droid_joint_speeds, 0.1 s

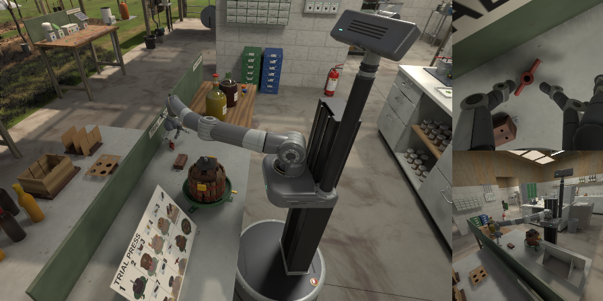R joints 15 87 -79 47 60 87 41, 684 -503 831, 16 -12 -98, -63 -78 -1, 48, tips 0 -37 176, 30 124 157, 0 35 178, -30 123 159. Torso joints 744. Base. Camera 370 878 1790, -2 -79 -61, -100 2 1

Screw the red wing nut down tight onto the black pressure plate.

[0.01, 0.00, 0.00, -0.02, 0.00, 0.00, 0.01, 0.68, 0.000, 0.000, 0.000, 0.000, 0.000, 0.000, 0.000, 0.000, 0.000, 0.000, 0.000, 0.000, 0.000, 0.000, 0.000, 0.00]
